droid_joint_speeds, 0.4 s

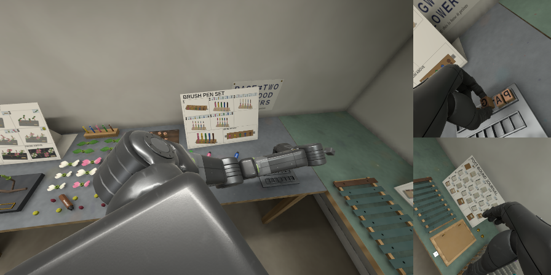R joints -7 119 22 99 109 -63 21, 444 -413 480, 0 0 -100, 100 0 0, 96, tips 15 -12 123, 21 106 124, 4 106 125, -13 107 122, -28 104 102. L joints 38 3 -28 68 -18 -99 83, 558 194 56, -1 0 -100, -44 -90 0, 6, tips 15 -31 124, 16 -59 125, 7 -45 63, -10 -42 56, -22 -42 51. Torso joints 380. Base. Head 57 48. Camera 35 63 670, 36 55 -75, 83 -55 0

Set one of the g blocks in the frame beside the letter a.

[0.00, 0.00, 0.00, 0.00, 0.00, 0.00, 0.00, 0.00, 0.000, 0.000, 0.000, 0.000, 0.000, 0.000, 0.000, 0.000, 0.000, 0.000, 0.000, 0.000, 0.000, 0.000, 0.000, -0.01, -0.01, 0.00, -0.03, -0.01, 0.03, 0.02, 1.00, 0.000, 0.000, 0.000, 0.000, 0.000, 0.000, 0.000, 0.000, 0.000, 0.000, 0.000, 0.000, 0.000, 0.000, 0.000, 0.000, 0.000, 0.000, 0.000, 0.00, 0.00]
